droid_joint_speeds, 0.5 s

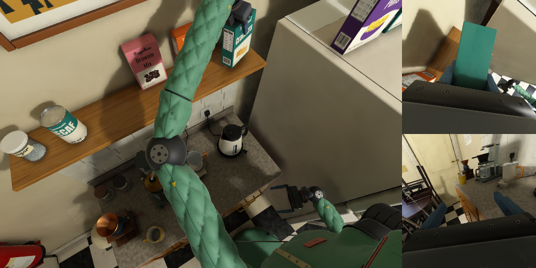R joints -42 3 12 138 -87 72 -82, 325 -145 170, 41 91 -7, 91 -41 1, 110. L joints 109 3 -70 58 -80 92 -9, 877 -210 818, 16 -41 -90, -93 -36 0, 53. Torso joints 945. Camera 332 232 1292, 43 -19 -88, -50 -86 -6

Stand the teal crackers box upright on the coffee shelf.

[0.00, 0.00, 0.00, 0.00, 0.00, 0.00, 0.00, 0.00, -0.06, 0.04, -0.02, 0.09, -0.02, -0.04, 0.03, 0.61, 0.000]
